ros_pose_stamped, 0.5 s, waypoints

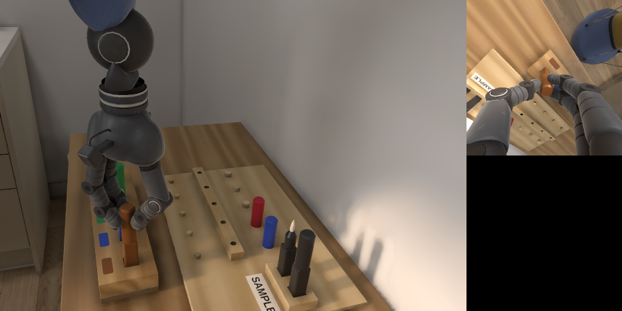R 632 -147 138, -2 3 -100, -87 49 3, 9, tips 0 -16 175, 15 14 176, -15 17 177. Camera 718 -651 517, 11 87 -47, 99 -9 6
pose: {position: {x: 0.6320, y: -0.1467, z: 0.1382}, orientation: {x: 0.503, y: -0.864, z: -0.018, w: 0.002}}
gripper: {position: 0.0092}
thumb: {thumb_x: 0.0000, thumb_y: -0.0160, thumb_z: 0.1751}
index: {index_x: 0.0152, index_y: 0.0140, index_z: 0.1761}
middle: {middle_x: -0.0152, middle_y: 0.0174, middle_z: 0.1766}

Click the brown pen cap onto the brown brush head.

pose: {position: {x: 0.6317, y: -0.1467, z: 0.1359}, orientation: {x: 0.503, y: -0.864, z: -0.017, w: 0.003}}
gripper: {position: 0.0258}
thumb: {thumb_x: 0.0000, thumb_y: -0.0265, thumb_z: 0.1756}
index: {index_x: 0.0152, index_y: 0.0244, index_z: 0.1772}
middle: {middle_x: -0.0152, middle_y: 0.0265, middle_z: 0.1770}
